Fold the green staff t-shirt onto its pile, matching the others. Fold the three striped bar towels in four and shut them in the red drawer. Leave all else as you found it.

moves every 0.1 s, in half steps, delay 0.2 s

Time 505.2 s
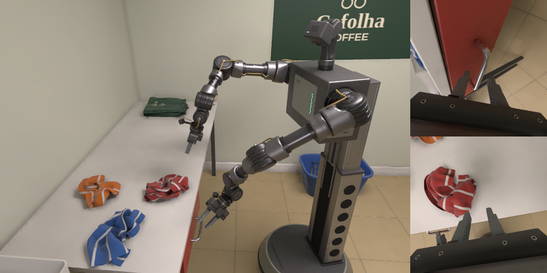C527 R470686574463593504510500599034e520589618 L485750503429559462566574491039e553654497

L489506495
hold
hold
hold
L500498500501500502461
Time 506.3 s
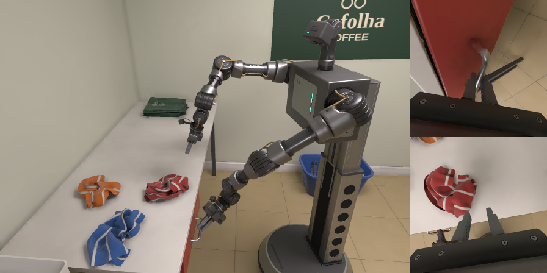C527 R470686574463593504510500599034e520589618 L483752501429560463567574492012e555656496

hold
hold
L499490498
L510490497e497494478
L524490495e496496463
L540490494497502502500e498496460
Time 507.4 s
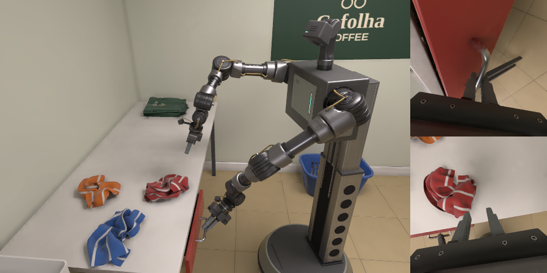C527 R470686574463593504510500599034e520589618 L493752500429559463566575492012e555655486

L559494490
L559494490496500501500
R506496501 L560494491
L559496490
L559496490
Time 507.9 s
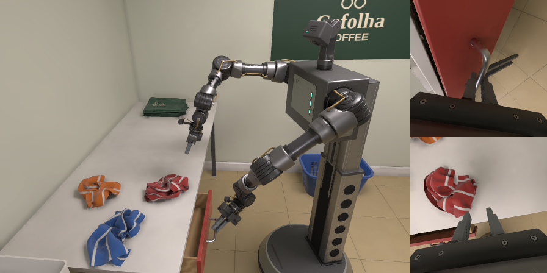C527 R470686574463593504510500599034e520589618 L505752499428559463566575492012e556656480

R506496501 L562496490
L563496489
L563498489
L561498489
L556498489
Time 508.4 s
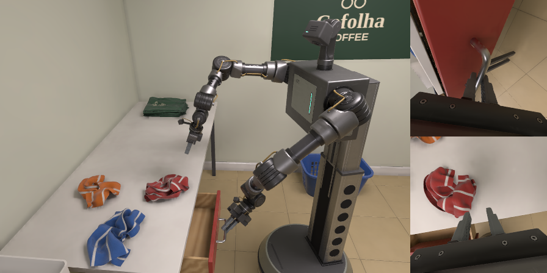C527 R470686574463593504510500599034e520589618 L515752498428559463566575492012e559658475

L552498490
L543498491
L534498493496502501500
L524498493
hold
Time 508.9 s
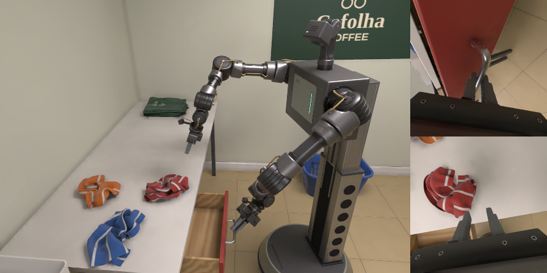C527 R470686574463593504510500599034e520589618 L524752497428559463565575492012e561661471

L515498494494500499500
hold
hold
hold
L520500493
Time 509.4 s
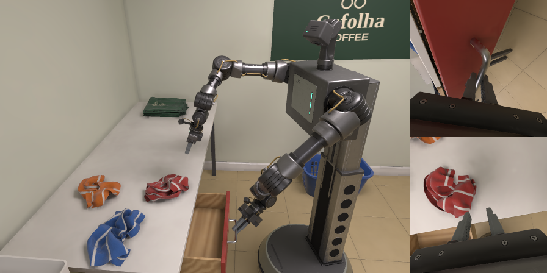C527 R470686574463593504510500599034e520589618 L525752496428558463565575492012e562661471

L524500493
L527500493
L527500493
hold
L520500493
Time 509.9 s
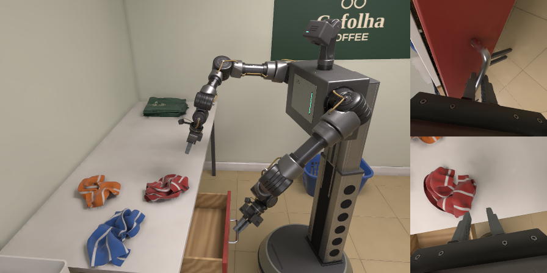C527 R470686574463593504510500599034e520589618 L527752496428558463565576492012e562662471

hold
hold
L524500493
L536500492
L542500490
L540500491
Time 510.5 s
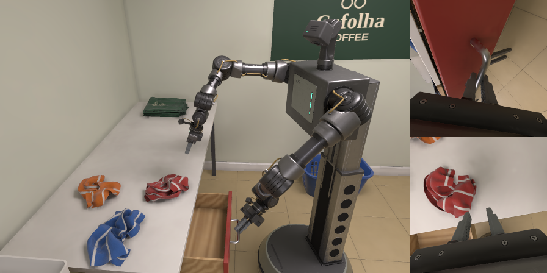C527 R470686575463593504510500599034e520589618 L529752496428558462565576492012e563662470

L540500491
L540500491
L540500491
L540500491
L540500491
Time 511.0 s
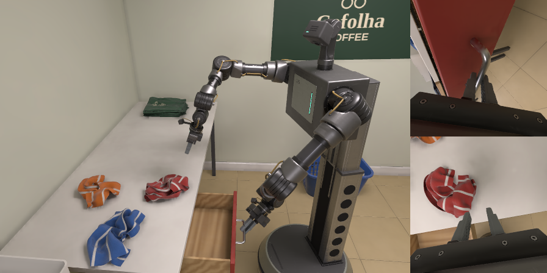C527 R470686575463593504510500599034e520589618 L535752495428558462565576492012e566664467

L537500491
L530500491
hold
hold
hold
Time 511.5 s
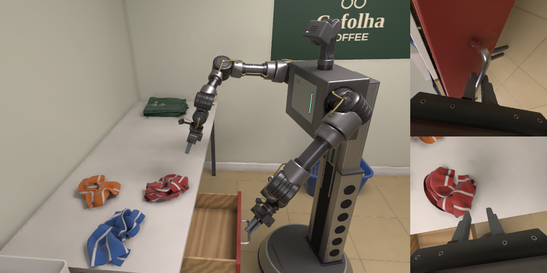C527 R470686575463593504510500599034e520589618 L540752495428558462565576492012e568666466

L524500493
L533500491
L542500490
L539500489
L530500491
hold
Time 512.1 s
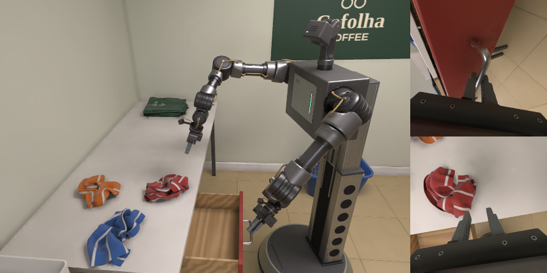C527 R470686575463593504510500599034e520589618 L544752494428558462565576492012e570667465

hold
L526502491
L535502490
L542502490
L539502489
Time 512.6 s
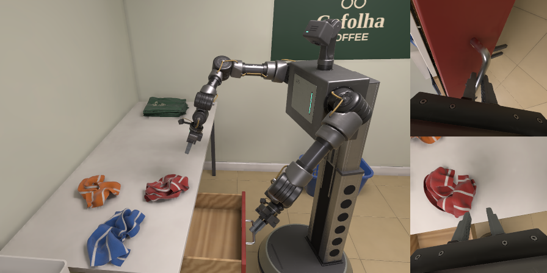C527 R470686575463593504510500599034e520589618 L547752494428558462565576492012e571668464

L530502491
hold
hold
hold
L526502491
L535502490
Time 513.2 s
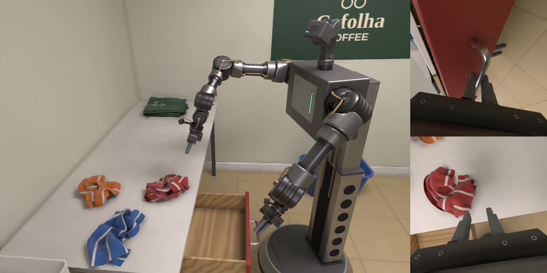C527 R470686575463593504510500599034e520589618 L550752493428558462565576492012e572669463

L542502490
L539502489
L530502491
L521502492
hold
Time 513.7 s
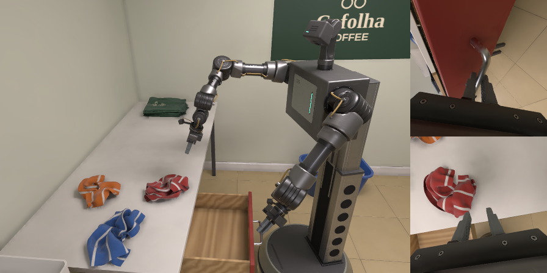C527 R470686575463593504510500599034e520589618 L554752493428558462565576492012e575670462

hold
L526502491
L535502490
L541502488
L539502489
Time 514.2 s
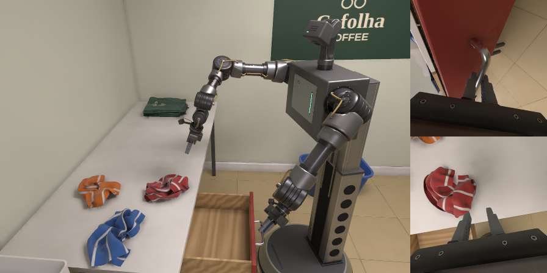C527 R470686575463593504510500599034e520589618 L557752493428558462565576492012e576671462

L532502490
hold
hold
hold
L525504490
L535504490e510506493
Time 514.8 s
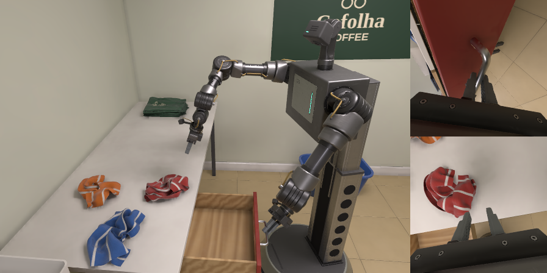C527 R470686575463593504510500599034e520589618 L560752492428558462565576492012e577672461

L541504488e513508494
L539504489
L532504490
hold
hold
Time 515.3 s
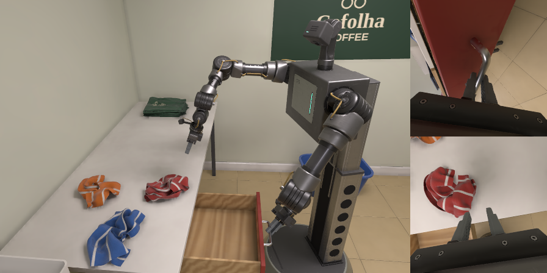C527 R470686575463593504510500599034e520589618 L565752492427558462565576492012e578673461

hold
L503502493
L492500496496502498526
L489500495
L489500495
hold
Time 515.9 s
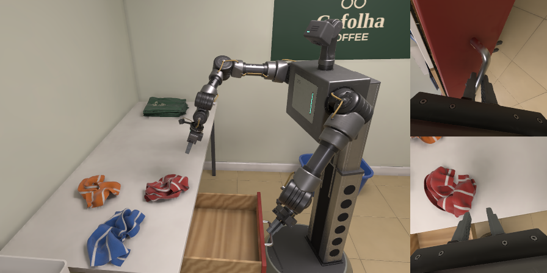C527 R471686574463593504510500599034e520589618 L565752492428558462565576492014e578673460

hold
hold
hold
hold
hold
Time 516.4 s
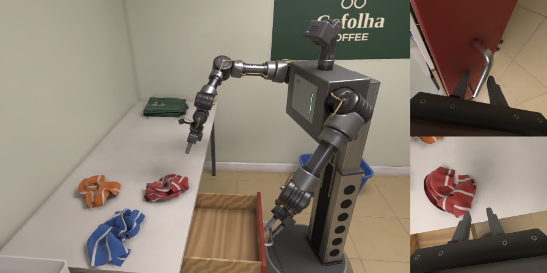C527 R470686574463593504510500599034e520589618 L563752491428558462565575490038e578672460

hold
L516490508501502494500
L532480517503502490500
L537474521508502487500
L528470515512502486500
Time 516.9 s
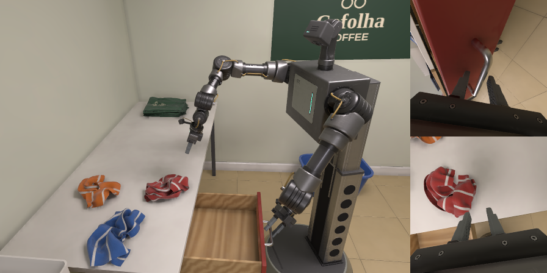C527 R470686574463593504510500599034e520589618 L566750493429560463568573490038e580673458

L513470508520500486500
L501470502526498489500
L496470498530496491500
L499470498530496491500
L504466499529494489500
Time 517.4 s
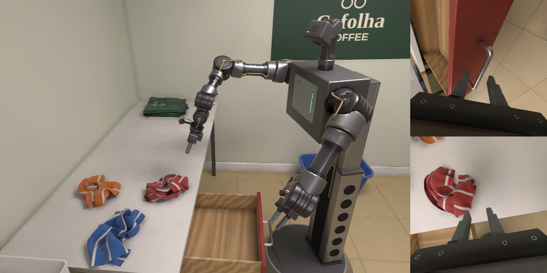C527 R470686574463593504510500599034e520589618 L569742494437574477575565505038e578666449

L509462499528494487500
L507460500528494487500
L500462500525494487500
L497474502516496491500e507478468
Le533512474
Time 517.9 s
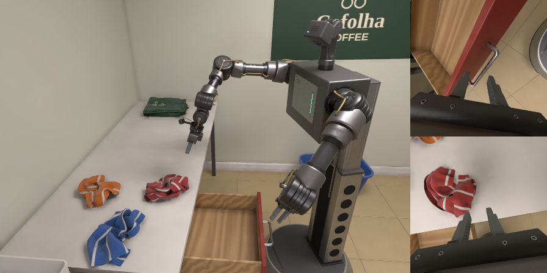C527 R470686574463593504510500599034e520589618 L570734495445583491581555522038e572653440

Le546532485
Le545534490
Le547534494
Le548536495
L496494501503498498500e540524491
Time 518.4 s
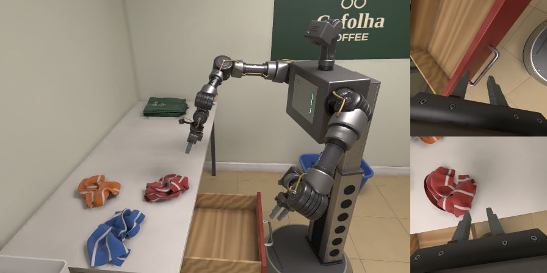C527 R470686574463593504510500599034e520589618 L570732495447585493581553524038e582659436

L481482501511494492500e523494477
L474470509521492488500e492468479
L479470512521494488500e435456512
L484470502513494488500e410448532
L483472493507494490500e437446511
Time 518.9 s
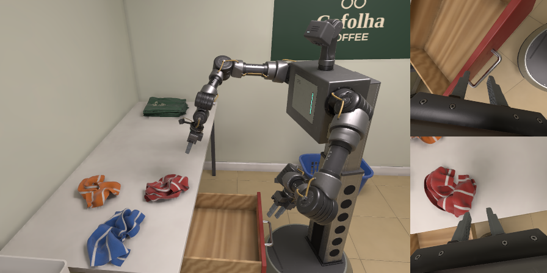C527 R470686574463593504510500599034e520589618 L567728496453588501583544533038e583657433

L487466492508492487500e462438481
L494452492514490482500e458412476
L495440489515486480500e449398480
L490442490514484478500e462402478
L482454496510480480497e476426480
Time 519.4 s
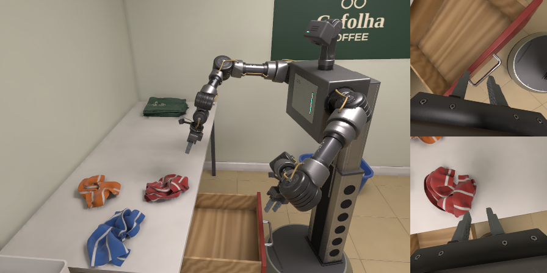C527 R470686574463593504510500599034e520589618 L564717494464593506585530543038e569639432

L468464496508476484497e481440491
L456472497506472488500
L449474497505470489500
L448472500504470488500e475454510
L453468499504472488500e473438514
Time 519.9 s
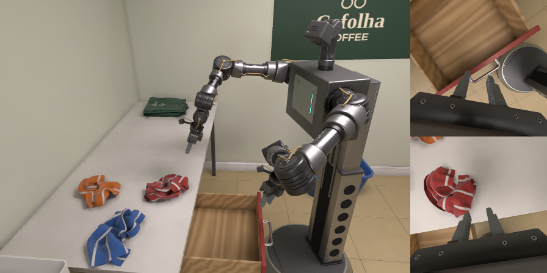C527 R470686574463593504510500599034e520589618 L556708493475597507577515562035e563624430

L457462499503470490500e474436516
L462460498503470490500e480442514
L466458500503470490500
L467456502503472490500
L470454502501472492500e482440516
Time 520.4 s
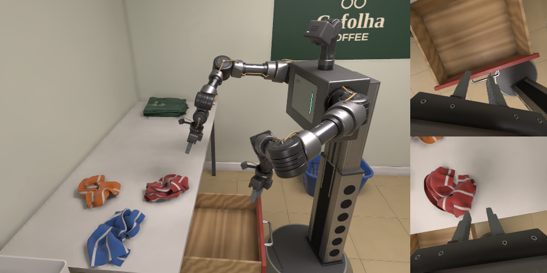C527 R470686574463593504510500599034e520589618 L544698492484599504557506582035e558609433

L470452502501470492500e484432519
L472452503501470492500
L477454502501474492500
L484464502501480492500
L487472499501484494500e497468510
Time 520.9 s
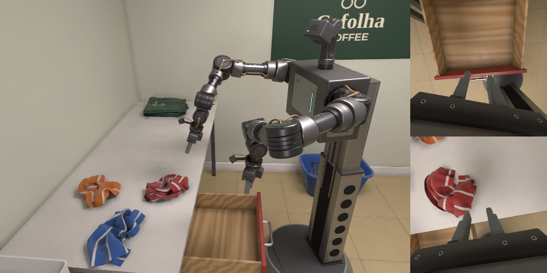C527 R470686575463593504510500599034e520589618 L538687493490599503536501593035e555596436

L491482501500490497500e497472510
hold
L500496503
hold
hold
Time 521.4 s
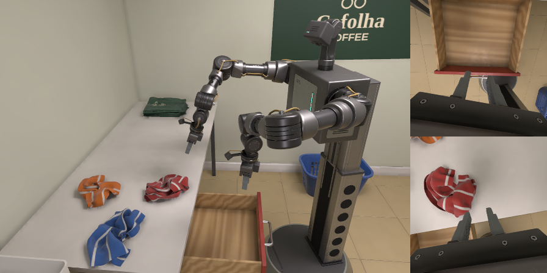C527 R470686574463593504510500599034e520589618 L536684493492600502530500595035e555591437

hold
B500500495
B500500486
B500500474
R501500504 B500500462
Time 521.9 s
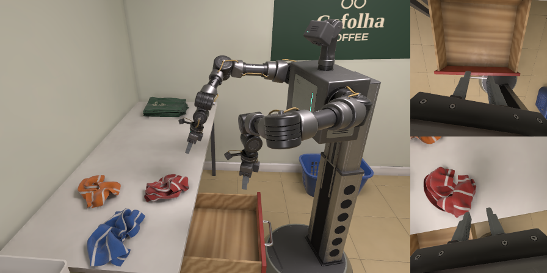C527 R470686577463593504512500599034e521589620 L535684494492600503532500595035e553591438

B500500452
B500500443
R501500504 L500498503 B500500435
B500500428
B500500423
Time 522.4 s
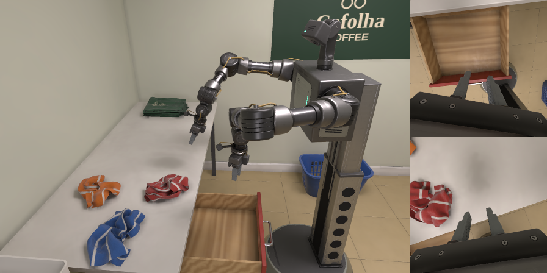C527 R478686612465593512532500595034e534589641 L524683518493600504551500586035e533591456

B500500420
L501500502 B500500418
L501500502 B500500417
B500500418
B500500422
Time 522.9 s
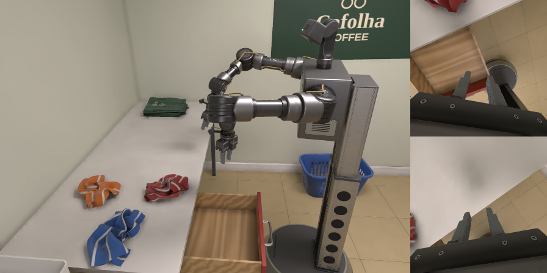C527 R498686653469593521556500583034e562589668 L518684550494600506572500570035e508591492

B500500426
B500500433
L500500497 B500500441
B500500449
B500500460
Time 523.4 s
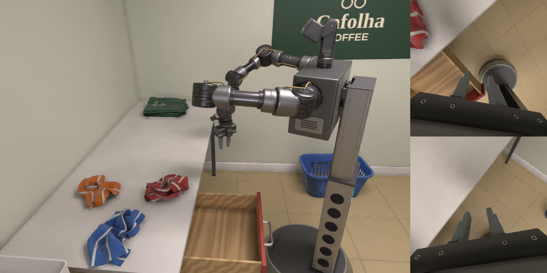C527 R529686688476593528576500565034e593589684 L520683584496600507588500548035e495591528

R498498497 B500500471
L499500496 B500500481
hold
R498500497 B505500499
B513500501
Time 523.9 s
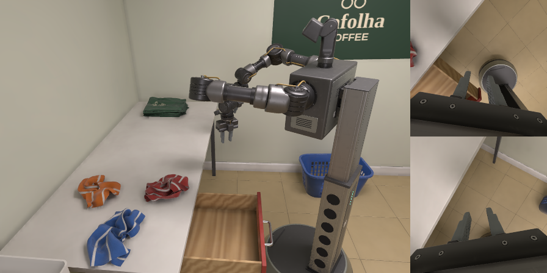C527 R539686696478593530581500559034e605589688 L523684593496600508591500541035e493591542

B522500501
B531500500
B539500500
B547500499
B552500499
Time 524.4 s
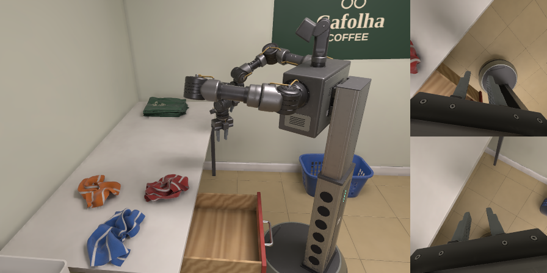C527 R530686703478593530581500559034e595589696 L513683600496600508591500541035e483591549

B558500499
B563500499
L498500501 B567500499
B570500499
B571500500
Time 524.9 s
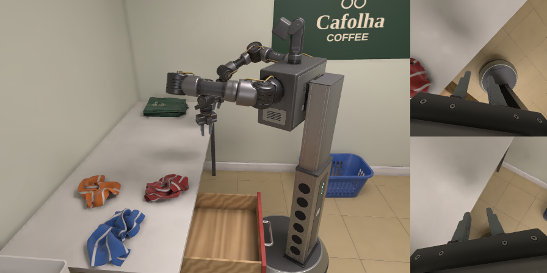C527 R507686723478593530581500558034e572589716 L490683620496600508591500541035e460591569

B571500500
B570500499
B568500499
B564500499
R502498499 B560500499
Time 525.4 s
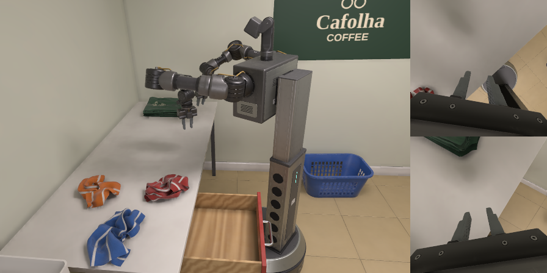C527 R476686750478593530581500558034e545589739 L459684646497600508592500540035e432591593

B555500499
B549500500
B542500500
B533500500
B524500500
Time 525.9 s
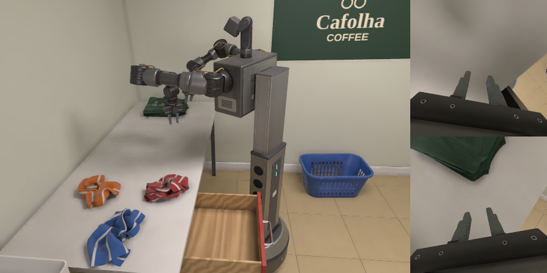C527 R458686766478593530581500558034e524589757 L441684662497600508592500540035e411591611

B516500500
hold
B501500504
B499500511
B500500521
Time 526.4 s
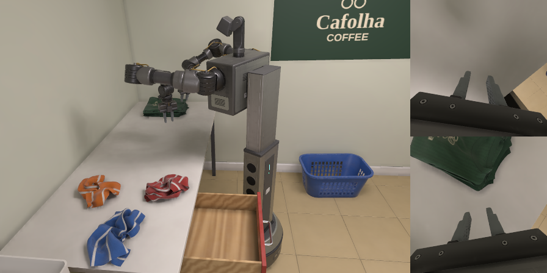C527 R453686770478593530581500558034e518589762 L435684667497600508592500540035e406591616

R496500498 B500500530
L496502498 B500500538
L498502497500498500500 B500500546
R500498497 B500500553
B500500560
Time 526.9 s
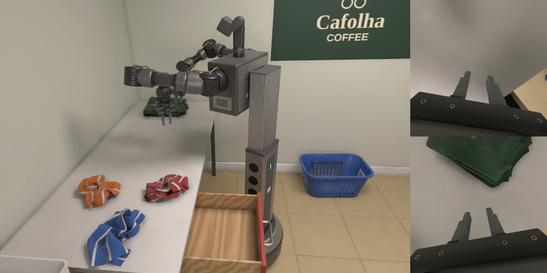C527 R437686758475593527574500567034e504589757 L432684653496600507586500551035e409591599

L500498497 B500500565
R499500498 B500500571
B500500577
B500500581
R500498497 B500500583
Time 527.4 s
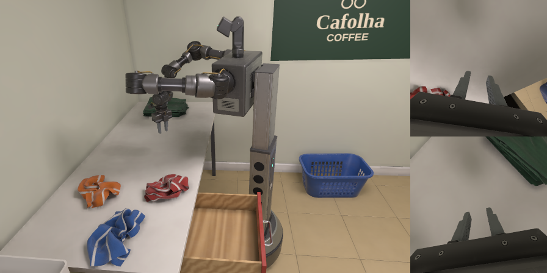C527 R410686726469593521556500583034e475589741 L431683623494600506571500570035e421591565

B500500585
B500500586
B500500587
B500500586
L502500499 B500500583
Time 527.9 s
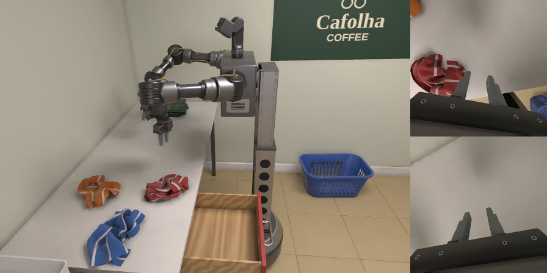C527 R389686678464593510528500596034e445589712 L439683586492600504546500589035e448591528

B500500581
B500500577
B500500572
B500500567
B500500561
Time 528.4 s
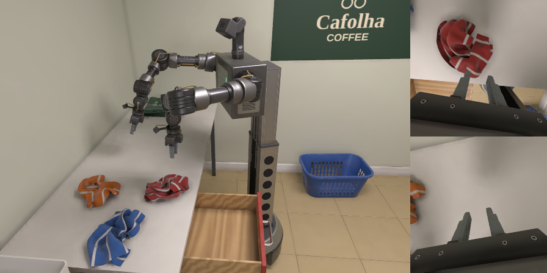C527 R383686629463593500500500600034e427589678 L457684555492600501519500598035e482591502

R500500503 B500500555
B500500547
R501500504 L498498504 B500500539
B500500531
B500500522
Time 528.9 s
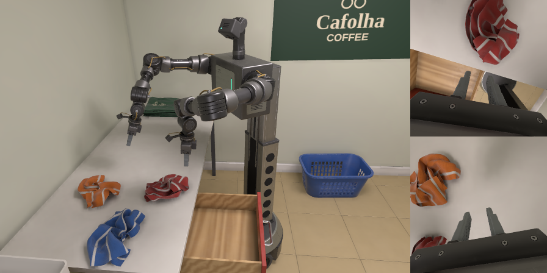C527 R386686597463593493481500598034e421589653 L473684539491600500500500600035e507591491

R498500504 B500500513
L498500501
hold
hold
hold
